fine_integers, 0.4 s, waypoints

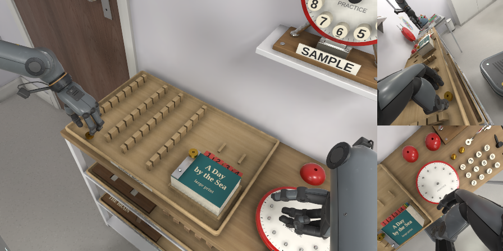R 534 -314 168, -28 81 -52, 16 -50 -85, 45, tips 17 16 123, 26 78 125, 6 78 124, -13 40 66. L 422 265 56, 0 1 -100, -28 96 1, 35, tips 17 -21 124, 26 -72 125, 6 -72 125, -13 -40 67. Base. Camera 193 -340 727, 50 43 -75, 67 -74 2
53380,-31399,16780,-21000,-3397,2008,4491,1668,1632,12316,2636,7783,12465,560,7762,12429,-1312,4038,6641,42243,26518,5648,-4457,31069,140,3482,1664,-2088,12356,2583,-7220,12452,560,-7221,12469,-1311,-4028,6664,0,0,0

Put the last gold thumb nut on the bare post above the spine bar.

53372,-31403,16782,-21000,-3405,1995,4504,1676,1615,12317,2614,7791,12462,560,7768,12425,-1318,4037,6652,42171,26404,1673,-4460,31069,137,3467,1708,-2025,12355,2593,-7294,12451,560,-7274,12486,-1326,-3992,6607,19,1,-1
